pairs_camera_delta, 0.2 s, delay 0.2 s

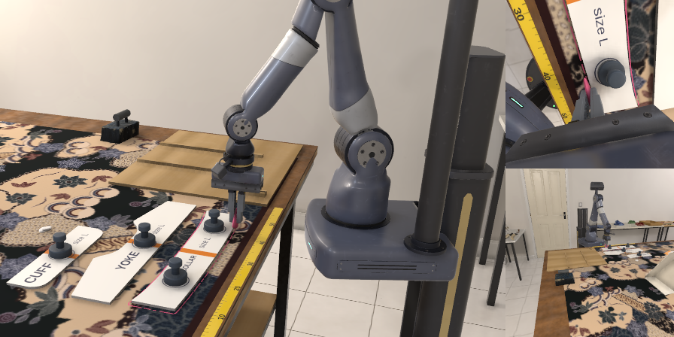R -38 111 1379, -5 94 34, -98 -11 17, 6. Base. Camera 614, 4 -94 -35

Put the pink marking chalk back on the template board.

position x=+5 y=-5 z=+23 rotation rx=+0.3 ry=-0.8 rz=-0.5 grip=-1 | base forward=+0 left=+0 turn_left=+0.0
